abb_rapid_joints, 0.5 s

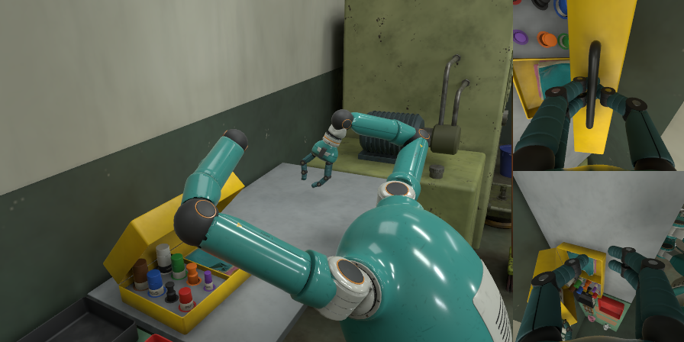R joints 122 116 -59 130 119 -82 -134, 393 -288 1086, 39 24 -89, -91 0 -40, 28, tips 0 -23 145, 12 22 147, -12 22 146. L joints 145 64 -79 103 86 -88 -108, 571 104 1156, 65 0 -76, 76 1 65, 0, tips 0 -2 141, 12 -6 145, -12 -6 145. Torso joints 383. Base. Camera -171 894 1643, 52 -77 -37, -84 -53 -6
T_ROB_R: MoveAbsJ [122.3,116.2,-58.5,130.0,119.1,-81.5,-134.2], vmax, fine, tool0;
T_ROB_R: g_MoveTo 27.9;
T_ROB_R: Set_thumb [0.0,-23.0,145.0];
T_ROB_R: Set_index [11.5,21.6,146.5];
T_ROB_R: Set_middle [-11.5,22.4,146.3];
T_ROB_L: MoveAbsJ [145.1,63.6,-79.0,103.4,85.7,-88.2,-107.6], vmax, fine, tool0;
T_ROB_L: g_MoveTo 0.0;
T_ROB_L: Set_thumb [0.0,-1.9,141.1];
T_ROB_L: Set_index [11.5,-6.1,144.9];
T_ROB_L: Set_middle [-11.5,-6.5,144.9];
Set_torso [383.5];
Set_base [0.0,0.0,0.0];

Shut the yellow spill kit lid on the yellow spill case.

T_ROB_R: MoveAbsJ [122.1,116.6,-58.8,130.3,119.1,-81.1,-134.5], vmax, fine, tool0;
T_ROB_R: g_MoveTo 27.8;
T_ROB_R: Set_thumb [0.0,-23.0,145.1];
T_ROB_R: Set_index [11.5,21.4,146.5];
T_ROB_R: Set_middle [-11.5,23.1,146.6];
T_ROB_L: MoveAbsJ [143.9,60.8,-80.3,95.9,84.4,-85.9,-112.4], vmax, fine, tool0;
T_ROB_L: Set_thumb [0.0,-14.1,133.3];
T_ROB_L: Set_index [11.5,7.8,137.1];
T_ROB_L: Set_middle [-11.5,7.7,137.7];
Set_torso [385.0];
Set_base [-34.1,-0.9,0.0];
